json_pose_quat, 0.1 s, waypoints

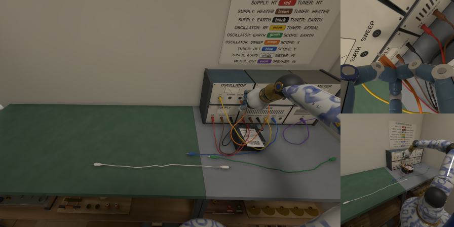R 619 -184 193, 63 10 -77, -76 -10 -64, 0, tips 0 -8 131, 8 2 134, -8 2 134. Base. Head 1 39. Camera 26 153 620, 78 2 -63, 2 -100 0
{"arm": {"position": [0.619, -0.184, 0.193], "rotation": [0.261, -0.709, 0.617, -0.220], "gripper": 0.000, "thumb": [0.000, -0.008, 0.131], "index": [0.008, 0.002, 0.134], "middle": [-0.008, 0.002, 0.134]}, "base": [0.000, 0.000, 0.000], "head": [0.020, 0.680]}

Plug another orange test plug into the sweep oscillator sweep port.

{"arm": {"position": [0.636, -0.190, 0.183], "rotation": [0.257, -0.700, 0.625, -0.230], "gripper": 0.010, "thumb": [0.000, 0.004, 0.122], "index": [-0.015, -0.009, 0.112], "middle": [0.015, -0.008, 0.112]}, "head": [0.020, 0.682]}
